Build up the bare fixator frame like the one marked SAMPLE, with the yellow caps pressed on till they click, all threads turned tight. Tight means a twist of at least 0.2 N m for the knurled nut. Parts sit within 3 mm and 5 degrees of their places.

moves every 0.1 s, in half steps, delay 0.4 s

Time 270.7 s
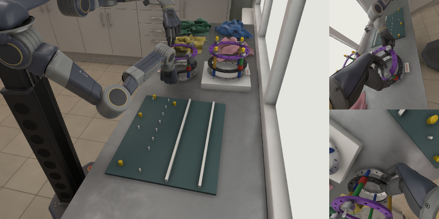C538 R504646508519531593494595470000t515539623i524554625m506553626r490543556l478542551e451612406 L498621545499600500465499594036t515479625i524429625m506428626r490458564l478461558e418577588

Re500498504 L498500496498426501500e503474501
L498500496498426501500
L497498499500426500500
L498498501500418500500
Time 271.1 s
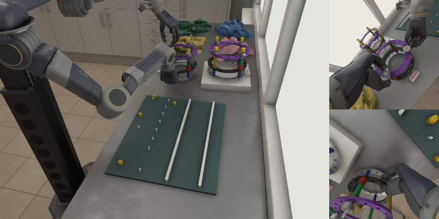C538 R504646508519531593494595470000t515539623i524554625m506553626r490543556l478542551e451612406 L498622545500600500413500549036t515479625i524429625m506428626r490459565l478461560e404570590

L499498498500408500500
L501498497500402500500e600502479
L501498497502396499500
L499498498502392499500e615508458
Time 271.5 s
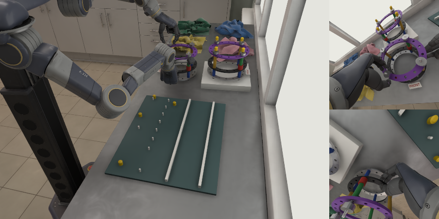C538 R504646508519531593494595470000t515539623i524554625m506553626r490543556l478542551e451612406 L497622545499600500400499495036t515479625i524429625m506428626r490460566l479461560e407565590

Re501492502 L497500497501392502500e608480448
L497504497499404503500e587450450
L497510499501432502500e559450460
L497512499501460502500e536468472
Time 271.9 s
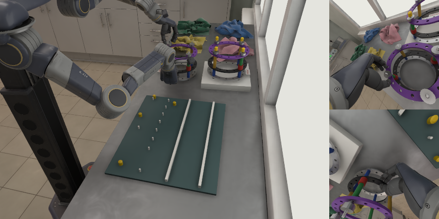C538 R504646508519531593494595470000t515539623i524554625m506553626r490543556l478542551e451613406 L498622545500600499429500430036t515479625i524429625m506428626r490460566l479461560e426567586

hold
L496500500500496500500
hold
hold
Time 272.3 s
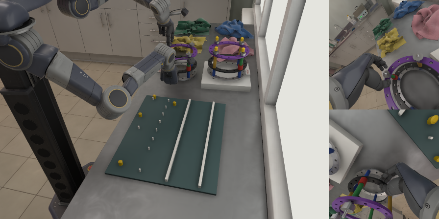C538 R504646508519531593494595470000t515539624i524554625m506553626r490543556l478542551e451613406 L498623545501600500489500401036t515479625i524429625m506428626r490460566l479461560e444559576

Lt500494500i500505500m500506500
L498500496
Lt500494500i500505500m500506500
Lt500495500i500505500m500506500
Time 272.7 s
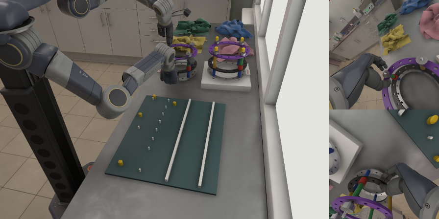C538 R504646508519531593494595470000t515539624i524554625m506553626r490543556l478542551e451612406 L498624545500600500496500400036t515479625i524429625m506428626r490460566l479461560e446558575

Lt500495500i500505500m500506500
Lt500500499i500505500m500503500
Lt500500499i500506500m500500499
Rt501526488i498491496 Lt500494498i499502499m500504498
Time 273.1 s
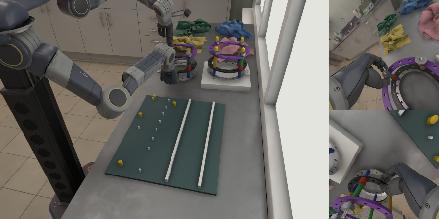C538 R504646508519531593494595470000t515539624i524554625m506553626r490543556l478542551e451612406 L498624545500600500496500400024t515473625i524434625m506434626r490460566l479461560e446558575

Lt500490498i499502499m500505498r500500497l500500498
Lt500492499i499500499m500504499
L498496496500520500500i499501499r500500497l501500497e491474504
L497496499500562500500r500499497e464454517
L497498499500594500500t500494499i500503499l500499498
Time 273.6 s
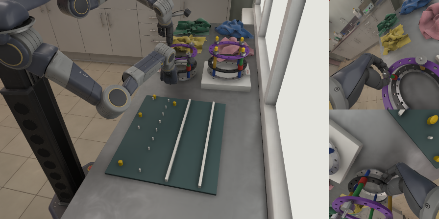C538 R504646508519531593494595470000t515539624i524554625m506553626r490543556l478542551e451612406 L498624545500600500496500400020t515473624i524438626m506436626r490460566l479461560e446558575

L496498500500604500500
L496498500499606498500l500499499
L497498499499606498500t499493498m500505498r500500499l500499499e392490537
L497498499500598500500t499492498i499504499r500499498l500499498
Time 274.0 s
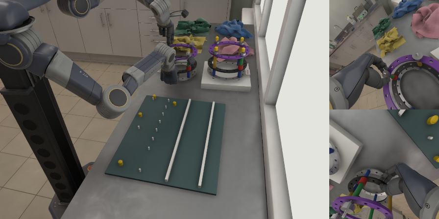C538 R504646508519531593494595470000t515539623i524554625m506553626r490543556l478542551e451612406 L498624545500600500475500403020t516471625i523437625m506436626r490460562l479461557e443553577

L497498497500584500500e429488513
L497498499499574498500t498493498
L497498499499568498500r500500499
L498498501499562498500
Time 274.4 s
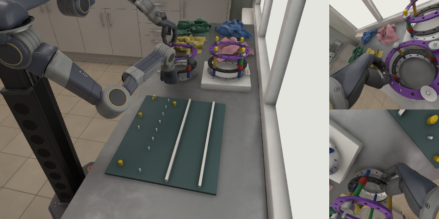C538 R504646508519531593494595470000t515539623i524554625m506553626r490543556l478542551e451612406 L498624545499600500413499450019t516471625i524437625m506437626r490459561l479460555e421550586

L500498500499560498500
L500498500500560500500e487570514
L500498500500564500500
L497498499500572500500
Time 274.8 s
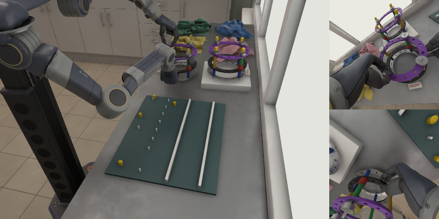C538 R504646508519531593494595470000t515539623i524554625m506553626r490543556l478542551e451612406 L497624545499600500400499507019t516471625i524437625m506437626r490458559l478459553e409547588

L497498499500578500500
L498498496500590500500
L498498496502600499500i500502500e578536484
L498498496500606500500e598514476
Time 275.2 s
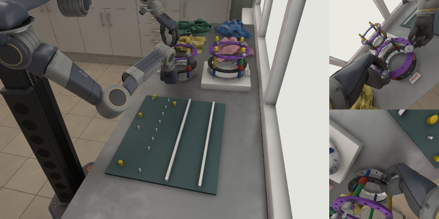C538 R504646508519531593494595470000t515539623i524554625m506553626r490543556l478542551e451612406 L498624545500600500414500551019t516471625i524437625m506437626r490458558l478459553e406559590

L498498496500608500500i500503499
L498498496502606499500e603490461
L497498497503606501500
L497498497503608501500e597480446
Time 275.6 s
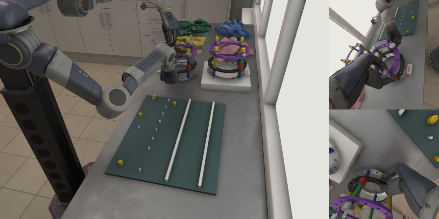C538 R504646508519531593494595470000t515539623i524554625m506553626r490543556l478542551e451612406 L498624545500600500464500593019t516471625i524437625m506437626r490458558l478459553e416572589

L498498496503600501500e584460447
L497496497503562501500
L497496497
L497498499502504499500
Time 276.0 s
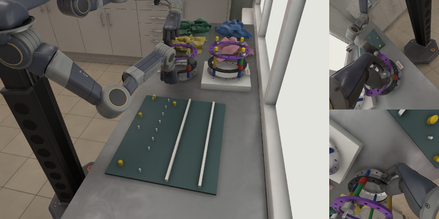C538 R504646508519531593494595470000t515539623i524554625m506553626r490543556l478542551e451612406 L498624545501600499542500591019t516471625i524438625m506437626r490458558l478459553e437571581

Li499502500m500504499
Lt498494499m500503499r500500501
Ll501500501
L497498497
